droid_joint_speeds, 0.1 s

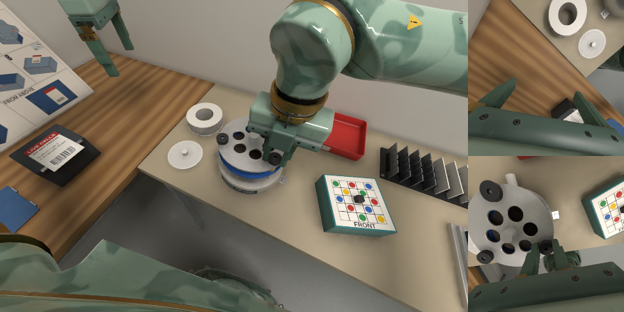R joints 113 14 -84 111 -118 116 66, 408 0 129, -1 0 -100, -11 -99 0, 24. L joints 123 63 -87 90 152 -139 12, 528 403 206, 0 0 -100, -94 -35 0, 110. Torso joints 190. Base. Head 17 56. Camera 204 22 410, 54 17 -83, 30 -95 0

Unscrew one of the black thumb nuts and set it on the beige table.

[0.14, 0.01, -0.10, 0.02, 0.17, -0.16, -2.15, 0.92, 0.03, 0.00, -0.01, 0.00, 0.03, -0.02, 0.02, 0.00, -0.006, 0.000, 0.000, 0.00, 0.00, 0.00]
